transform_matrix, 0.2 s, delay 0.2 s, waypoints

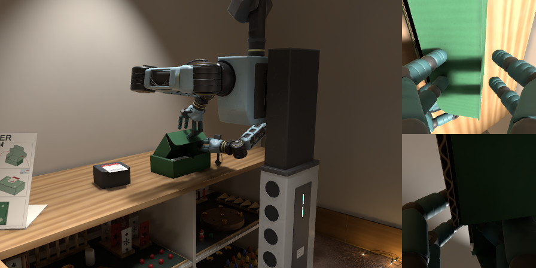R 461 -109 874, 98 18 -1, -18 98 5, 0, tips 18 -12 129, 19 2 128, -19 5 130, -19 -8 130. L 435 -10 950, 52 1 -85, 85 -1 52, 49, tips 19 33 131, 19 -32 131, -19 -34 131, -19 33 131. Base. Camera -744 1054 1230, 70 -69 -18, -70 -72 0
right matrix: -0.014 -0.175 0.984 0.461 0.047 0.983 0.176 -0.109 -0.999 0.048 -0.006 0.874; gripper: 0.000; thumb: 0.018 -0.012 0.129; index: 0.019 0.002 0.128; middle: -0.019 0.005 0.130; ring: -0.019 -0.008 0.130
left matrix: 0.000 0.854 0.521 0.435 1.000 -0.006 0.010 -0.010 0.012 0.521 -0.854 0.950; gripper: 0.049; thumb: 0.019 0.033 0.131; index: 0.019 -0.032 0.131; middle: -0.019 -0.034 0.131; ring: -0.019 0.033 0.131
base: 0.000 0.000 0.000

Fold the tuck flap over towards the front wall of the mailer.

right matrix: -0.017 -0.176 0.984 0.461 0.038 0.984 0.177 -0.108 -0.999 0.041 -0.010 0.874; thumb: 0.018 -0.006 0.126; index: 0.019 -0.018 0.115; middle: -0.019 -0.014 0.118; ring: -0.019 0.015 0.118
left matrix: 0.002 0.989 0.146 0.436 1.000 -0.003 0.007 -0.010 0.007 0.146 -0.989 0.962; gripper: 0.052; thumb: 0.019 0.033 0.130; index: 0.019 -0.036 0.132
